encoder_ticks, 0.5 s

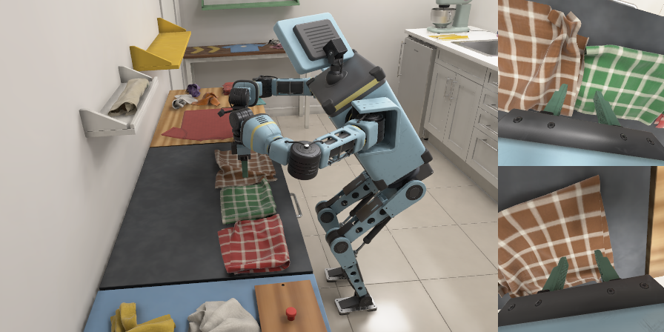R joints 121 20 -79 93 88 -101 74, 524 -65 873, 0 -3 -100, -2 -100 3, 50. L joints 120 41 -78 101 -90 101 59, 528 202 874, -1 0 -100, 2 100 0, 50. Torso joints 303. Base. Camera 577 1551 1600, -4 -88 -46, -100 7 -4
3429,2280,1143,3109,3047,897,2886,50,3418,2514,1161,3200,1020,3192,2719,50,303,0,0,2048

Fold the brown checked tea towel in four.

3424,2286,1148,3159,3052,893,2929,50,3423,2453,1156,3130,1009,3191,2709,50,303,0,0,2048
